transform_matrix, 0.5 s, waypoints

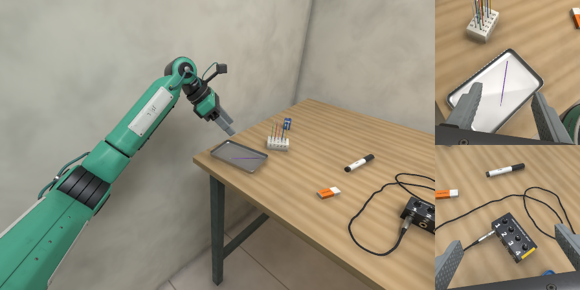R 527 -378 187, 72 20 -66, 45 -86 24, 110. L 751 131 127, 17 -62 -76, -97 -26 0, 60. Camera 141 20 455, 82 20 -54, 24 -97 0
right matrix: 0.522 0.453 0.723 0.527 0.470 -0.860 0.200 -0.378 0.712 0.236 -0.662 0.187; gripper: 0.110
left matrix: 0.198 -0.965 0.170 0.751 -0.737 -0.261 -0.623 0.131 0.646 -0.002 -0.763 0.127; gripper: 0.060

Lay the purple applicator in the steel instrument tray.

done
